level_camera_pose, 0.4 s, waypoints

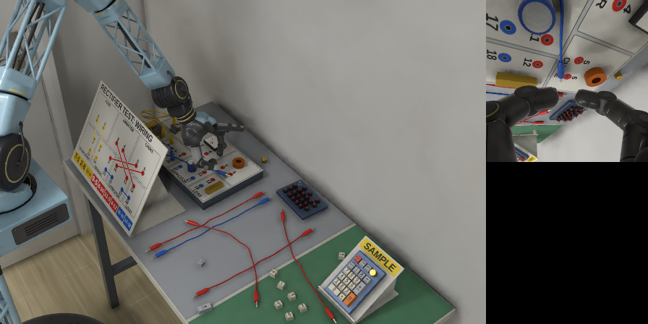R -70 1265 1475, 48 88 -4, 45 -21 87, 19, tips 0 -22 158, 30 125 157, 0 20 160, -30 124 157. Base. Camera 1358, 0 65 76, 100 -1 0
R482816619548588496545479587019t500500500i500500500m500500500r500500500 B500500500

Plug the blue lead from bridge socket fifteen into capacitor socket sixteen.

R485830618552585494544480588019i500499500m500501500
